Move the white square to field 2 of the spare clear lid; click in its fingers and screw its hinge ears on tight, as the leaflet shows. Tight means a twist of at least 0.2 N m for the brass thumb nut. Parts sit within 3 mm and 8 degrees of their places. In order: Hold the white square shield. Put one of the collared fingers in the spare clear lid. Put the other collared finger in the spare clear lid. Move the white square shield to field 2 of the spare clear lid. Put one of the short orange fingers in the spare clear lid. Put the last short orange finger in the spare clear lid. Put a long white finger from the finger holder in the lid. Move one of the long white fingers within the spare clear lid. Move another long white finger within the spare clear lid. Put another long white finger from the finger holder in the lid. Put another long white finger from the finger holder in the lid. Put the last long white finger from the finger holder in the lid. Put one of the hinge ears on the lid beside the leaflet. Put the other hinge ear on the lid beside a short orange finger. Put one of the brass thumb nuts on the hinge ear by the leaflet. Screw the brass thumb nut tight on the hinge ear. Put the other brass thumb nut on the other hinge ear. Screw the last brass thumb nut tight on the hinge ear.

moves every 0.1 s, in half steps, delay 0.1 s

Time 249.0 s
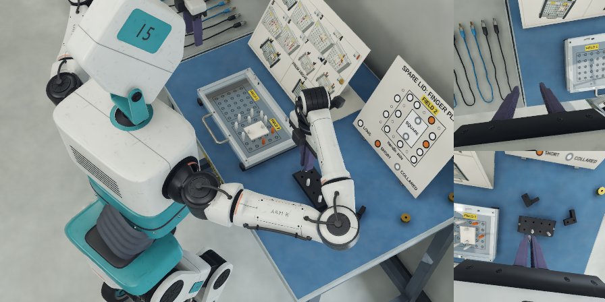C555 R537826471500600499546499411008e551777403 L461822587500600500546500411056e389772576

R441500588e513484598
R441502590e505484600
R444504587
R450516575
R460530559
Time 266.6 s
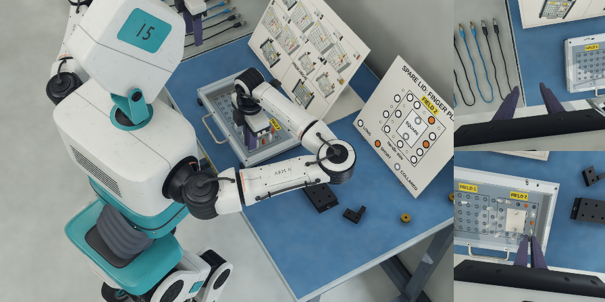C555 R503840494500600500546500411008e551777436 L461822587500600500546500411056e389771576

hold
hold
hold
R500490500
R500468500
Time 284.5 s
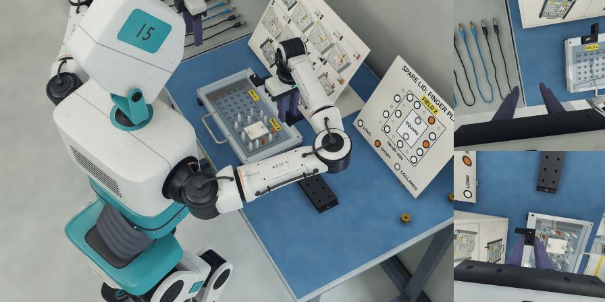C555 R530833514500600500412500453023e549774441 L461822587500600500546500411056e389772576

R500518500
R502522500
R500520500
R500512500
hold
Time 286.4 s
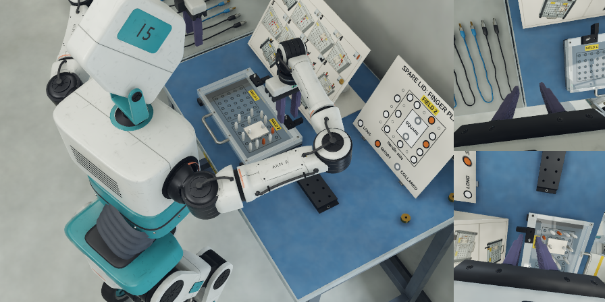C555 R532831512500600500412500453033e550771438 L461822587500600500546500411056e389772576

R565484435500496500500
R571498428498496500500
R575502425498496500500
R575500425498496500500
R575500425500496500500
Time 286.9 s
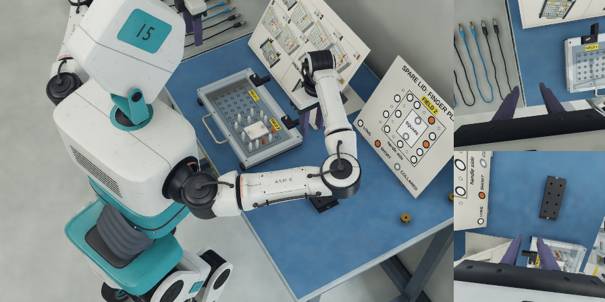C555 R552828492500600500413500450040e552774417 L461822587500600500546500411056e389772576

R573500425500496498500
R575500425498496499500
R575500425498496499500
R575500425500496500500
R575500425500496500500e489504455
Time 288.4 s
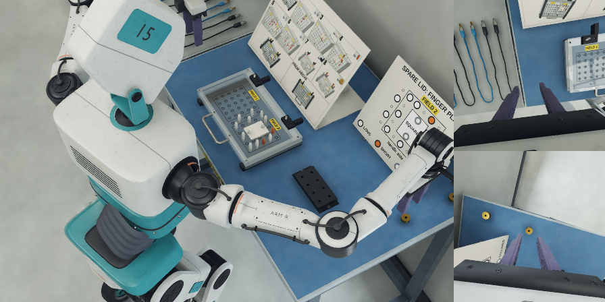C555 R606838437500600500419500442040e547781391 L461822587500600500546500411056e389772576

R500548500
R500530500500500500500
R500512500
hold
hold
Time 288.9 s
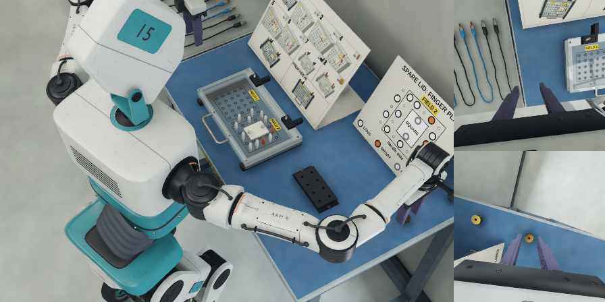C555 R606845437500600500419500442040e547783390 L461822587500600500546500411056e389772576

R500510500
R500522500
R500526500
R500522502
R500514500
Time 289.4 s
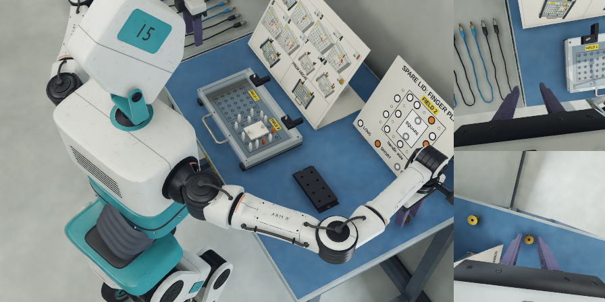C555 R606850437500600500419500442040e547784390 L461822587500600500546500411056e389772576

hold
R500500500
R500500500500500500460
hold
R500500500
hold
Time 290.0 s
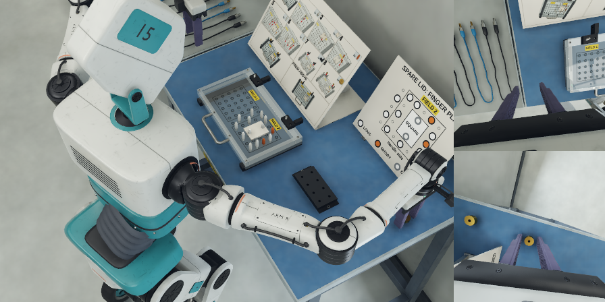C555 R606850437500600500419500442024e547784390 L461822587500600500546500411056e389772576

hold
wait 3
R500478500
R497458505500498500500
R484450520500488500500e501482506
R466452539500478500500
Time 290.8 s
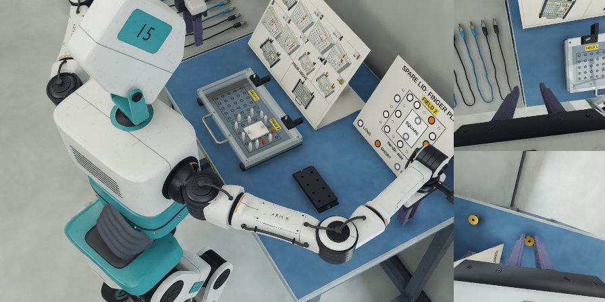C555 R605844438500600500420500441024e547782390 L461822587500600500546500411056e389772576

R450462559500466500500
R439474574500458500500
R434480579498454500500
R435480581500454502500
R434478579500454502500
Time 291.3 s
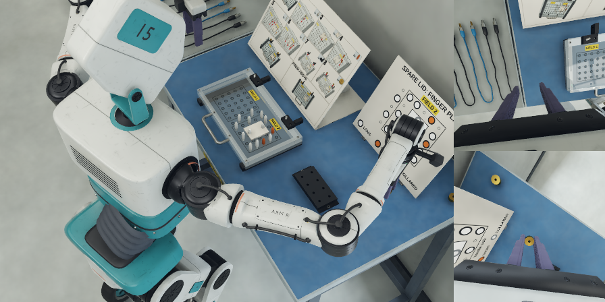C555 R588835458501600500450500414024e549780395 L461822587500600500546500411056e389772576

R432480580500454502500
R433480582500452502500e511484549
R434480579500452500500e511482555
R434478579500454500500e507480556
R434480579500454502500e506486560
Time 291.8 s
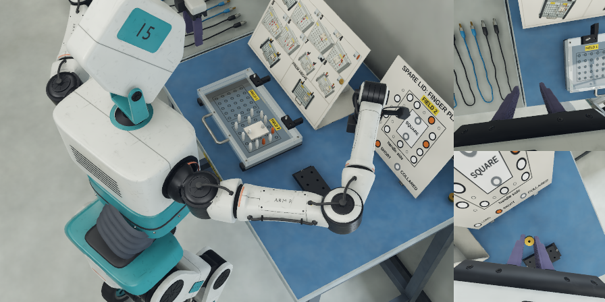C555 R572830478501600500488500401024e552776409 L461822587500600500546500411056e389772576

R435480581500454502500e504484569
R434484579500454500500
R433488582502454500500
R433494582502454501500
R433498582500454502500
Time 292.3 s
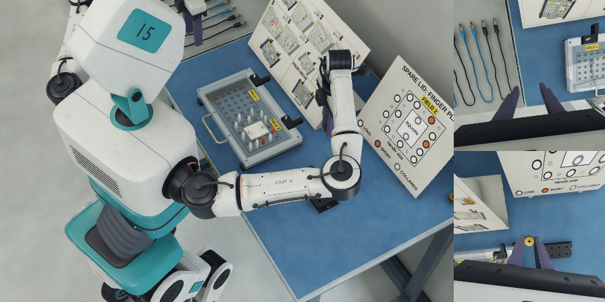C555 R554826500501600500532500405024e552772429 L461822587500600500546500411056e389772576

R433500582500454500500
R433500582502454500500
R435500581502454500500
R435500581502454500500
R433500582500452500500
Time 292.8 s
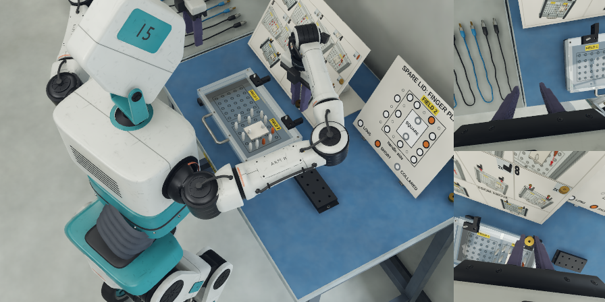C555 R536826523500600500570500428024e545772452 L461822587500600500546500411056e389772576

R433498582500452500500
R433498582502454500500
R433500582502454500500
R432502580502454500500
R439506574502458500500
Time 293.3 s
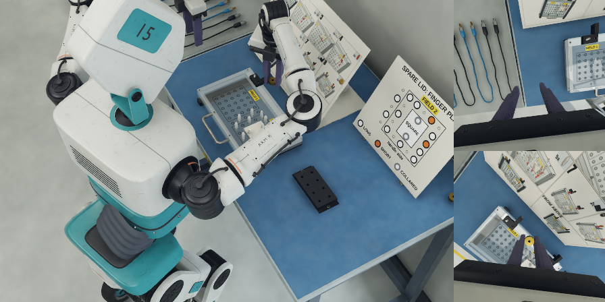C555 R515826547500600499595500470024e529771475 L461822587500600500546500411056e389772576

R449510563502466500500
R470520540502480500500
R490528517
R499520502
R500508500
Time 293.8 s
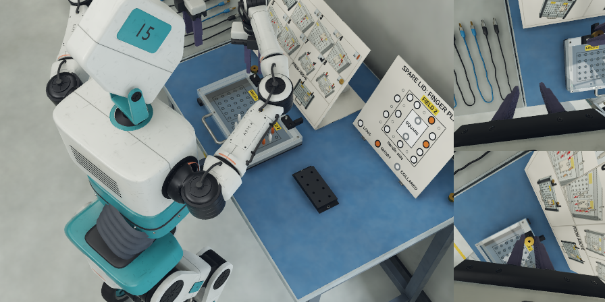C555 R508831557500600500599500486024e519773483 L461822587500600500546500411056e389772576

hold
hold
R502500500
R502502501
R500504502
R500506500
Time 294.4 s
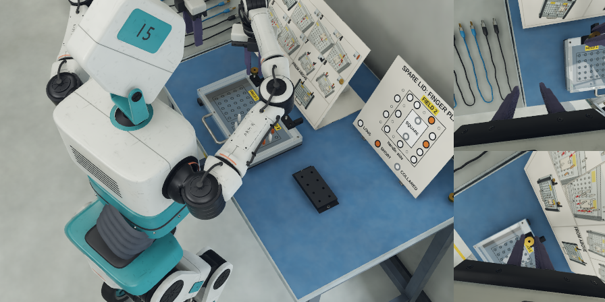C555 R508832557500600500599500486024e519774483 L461822587500600500546500411056e389772576

R500508500
R500508500
hold
hold
hold
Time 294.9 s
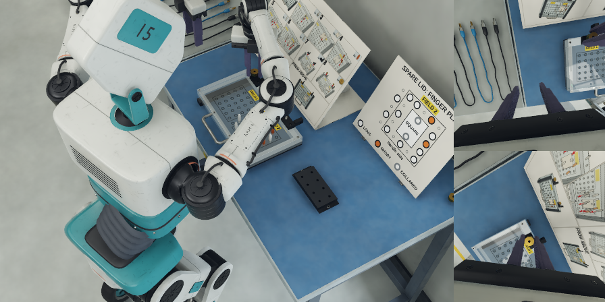C555 R508833557500600500599500486024e520774483 L461822587500600500546500411056e389772576

R500504500
R500506500500508500500
R500506500502546500500
R500504500502588500500
R500504500500606500500
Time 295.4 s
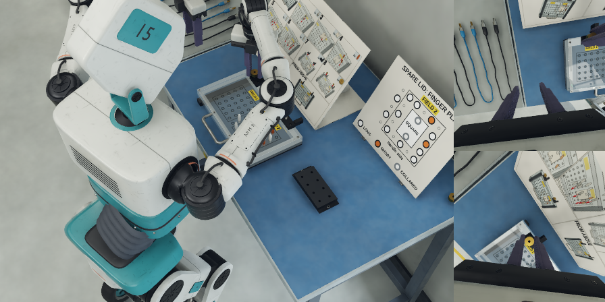C555 R508834557500600500589500454024e520775483 L461822587500600500546500411056e389772576

R500504500500610500500
R500504500500612500500
R500504500500612502500
R500504500500612500500
R500504500500612500500e500492498
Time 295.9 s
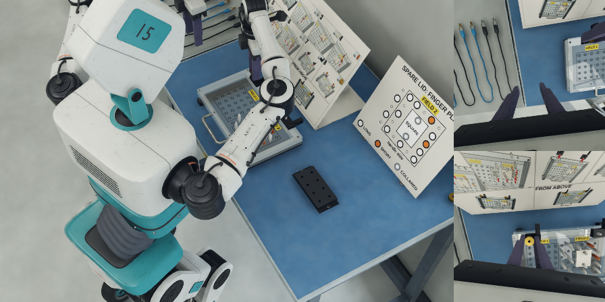C555 R508834557500600500505500400024e520774483 L461822587500600500546500411056e389772576

R500502500502612500500
R500502500500610500500
R500502502500610500500
R500502502502610500500
R500502502502612500500
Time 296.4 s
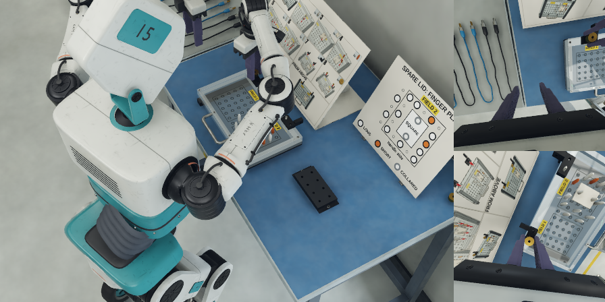C555 R508834557500600500416500446024e520773483 L461822587500600500546500411056e389772576

R500502502500612500500
R500502502500610500500
R500502502500610500500
R500502502500610500500
R500502502500610500500
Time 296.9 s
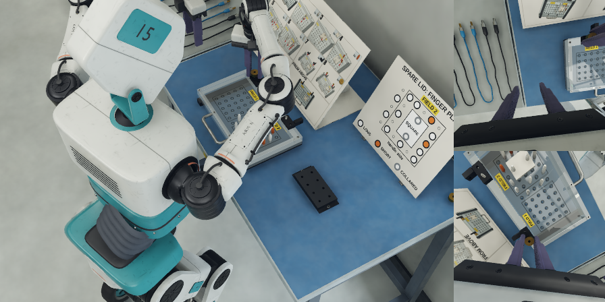C555 R508834557499600500416500555024e519772483 L461822587500600500546500411056e389772576

R500502502500610500500
R500502502500612498500
R500502502500612498500
R500502502500610500500
R500502502500610500500
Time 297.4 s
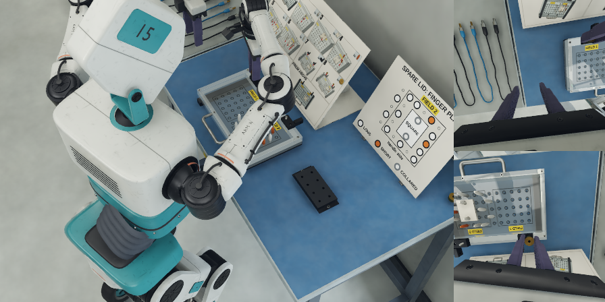C555 R508834557499600500495500600024e519771483 L461822587500600500546500411056e389772576

R500502502500610500500
R500502502500610500500
R500502500500604500500
R500502500500564500500
R500502500500522500500
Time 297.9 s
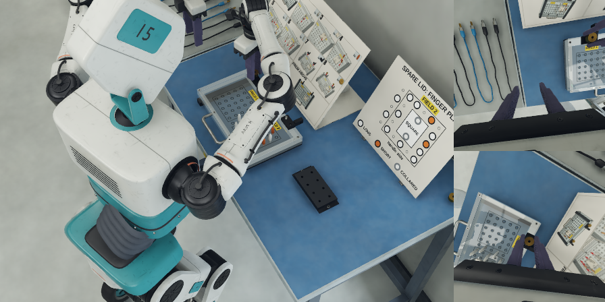C555 R508834557500600500576500565024e519769482 L461822587500600500546500411056e389772576

hold
hold
R500502500500500500515
R500502500500500500509
hold
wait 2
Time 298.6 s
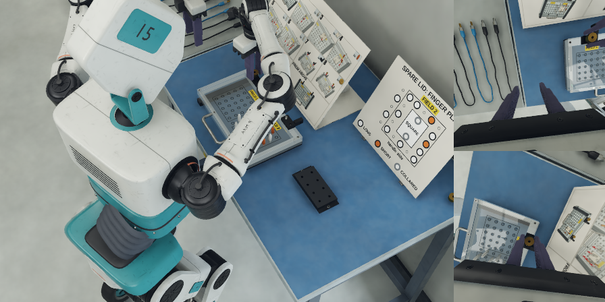C555 R508834557500600500577500564033e519769482 L461822587500600500546500411056e389772576

hold
hold
R500496500
R500494498500492500500
R500496498500454500500
R500498500500412500500
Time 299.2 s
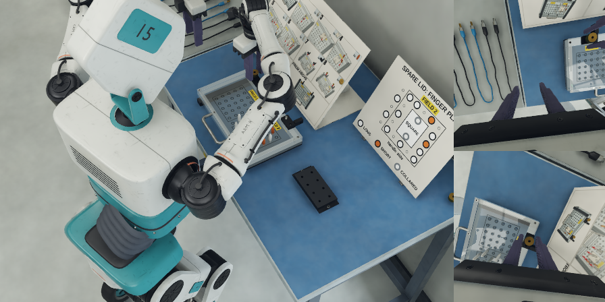C555 R508833556500600500572500570033e520769482 L461822587500600500546500411056e389772576

R500500500500392500500
R500500500500390500500
R500500500500390500500
R500500500500388500500
R500502500500388500500
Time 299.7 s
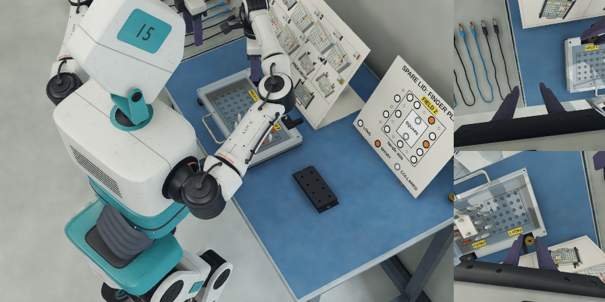C555 R508833556499600500469500595033e520771482 L461822587500600500546500411056e389772576

R500502500500390500500
R500500500500390500500
R500498502502390500500
R500500502502390500500
R500500500500390500500
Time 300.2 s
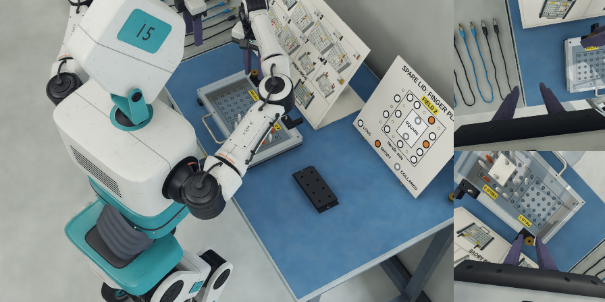C555 R508833557500600500402500521033e520772483 L461822587500600500546500411056e389772576

R500500500500390500500
R500500500500390500500
R500500500500390500500
R500500500500390500500
R500502500500388500500
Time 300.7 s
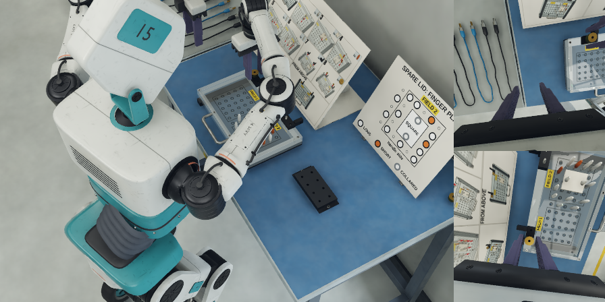C555 R508833557500600500425500434033e520773483 L461822587500600500546500411056e389772576

R500500500500388500500
R500500500500390500500
R500500500500390498500
R500500500500390498500
R500500500498390500500
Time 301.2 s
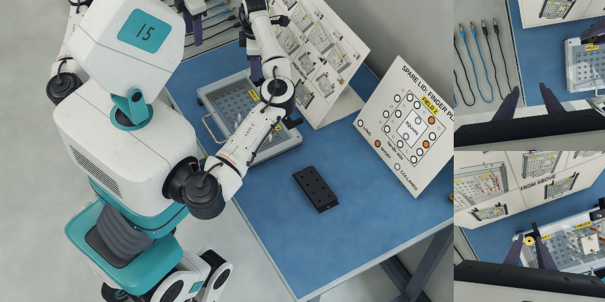C555 R508833557500600501530500405033e520774483 L461822587500600500546500411056e389772576

R500500500498390500500
R500500500500390500500
R500500500500390500500
R500500500500396500500
R498500500500436500500
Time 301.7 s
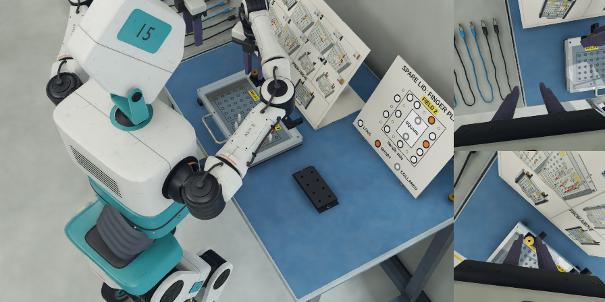C555 R508833557500600500595500468033e520775483 L461822587500600500546500411056e389772576

R500500500500478500500
hold
R500500500500500500467
hold
hold
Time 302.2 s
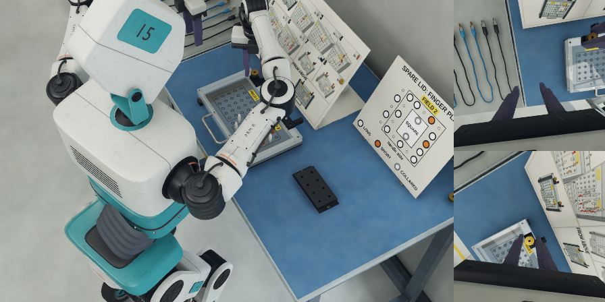C555 R508833557500600500599500487033e520775483 L461822587500600500546500411056e389772576

hold
hold
hold
R500500500500508500500
R500500500500546500500
R500500500500588500500
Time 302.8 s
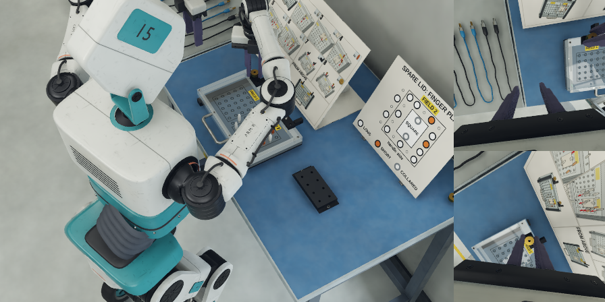C555 R508833557500600500598500480024e520775483 L461822587500600500546500411056e389772576

R500500500500608500500
R500500500500610500500
R500500500500610500500
R500500500500610500500
R500500500500610500500
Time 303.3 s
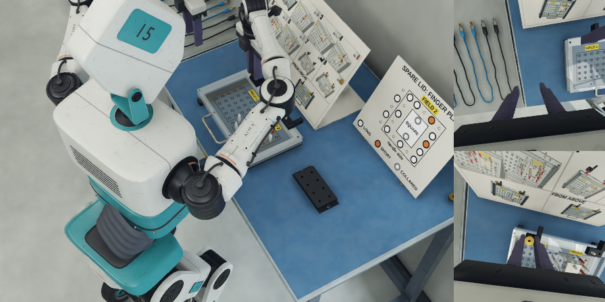C555 R508833557500600500525500403024e520774483 L461822587500600500546500411056e389772576

R500500500500612500500
R500500498500612500500
R500500498500610500500
R500500498500610500500
R500500498500610500500
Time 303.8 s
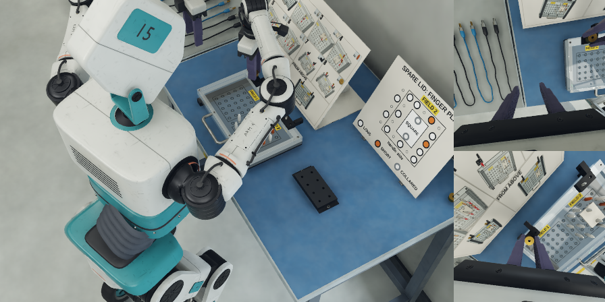C555 R508833557500600500437500423024e520773483 L461822587500600500546500411056e389772576

R500500498500610500500e500488498
R500500498500610500500
R500500498500612500500
R500500498500612500500
R500500498500610500500
